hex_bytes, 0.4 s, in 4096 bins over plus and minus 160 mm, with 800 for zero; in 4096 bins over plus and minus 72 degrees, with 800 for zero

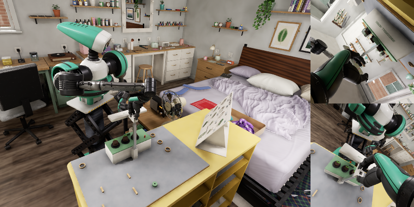R -77 486 752, -1 100 2, -56 -2 83, 18, tips 15 28 124, 25 60 126, 7 61 125, -10 43 56, -22 42 51. L -106 586 939, 86 0 -51, 51 0 86, 30, tips 15 -24 124, 23 -70 125, 6 -70 126, -10 -40 66, -21 -39 60. Base. Camera 1583, 3 48 88, 100 -6 0

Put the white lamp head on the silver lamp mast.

80C7FF905800800800F72800800800800800800800800800800800800800800800800800800800800800AF2800800800800800800800800800800800800800800800800800800
